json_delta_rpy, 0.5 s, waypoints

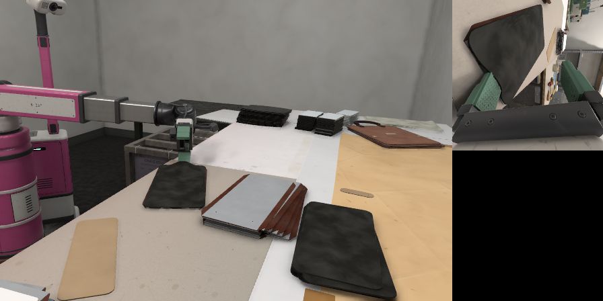R 517 574 64, 85 -34 -39, 36 -15 92, 94. Camera 1484 242 377, -86 43 -29, 43 90 4

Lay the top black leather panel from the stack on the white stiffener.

{"arm": {"position": {"x": -2.6, "y": 1.8, "z": 19.4}, "rotation": {"roll": 13.0, "pitch": 15.8, "yaw": 5.8}}}
